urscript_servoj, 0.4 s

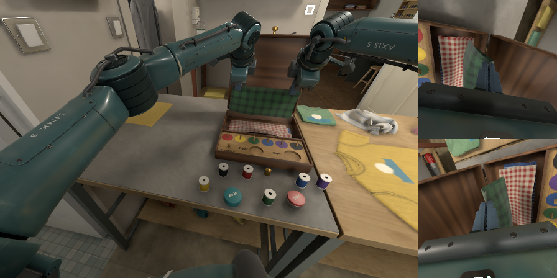R joints 115 20 -111 60 -84 64 130, 693 -155 189, 56 1 -83, -83 1 -56, 2. L joints 102 1 -84 43 71 -78 -48, 697 31 189, 56 1 -83, 83 -2 56, 2. Torso joints 249. Base. Head 12 38. Camera 114 18 390, 77 16 -61, 21 -98 0
servoj([2.0079, 0.3465, -1.9450, 1.0400, -1.4710, 1.1241, 2.2762]) # right
rq_move(251) # right
servoj([1.7858, 0.0152, -1.4723, 0.7453, 1.2350, -1.3600, -0.8386]) # left
rq_move(251) # left
set_torso([0.249])
set_base([0.000, 0.000, 0.0000])
set_head([0.2081, 0.6618])

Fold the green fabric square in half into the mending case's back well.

servoj([1.9554, 0.3270, -1.9850, 0.9596, -1.5152, 0.9898, 2.2518]) # right
rq_move(252) # right
servoj([1.7428, -0.0894, -1.4893, 0.5530, 1.1696, -1.2092, -0.8920]) # left
rq_move(254) # left
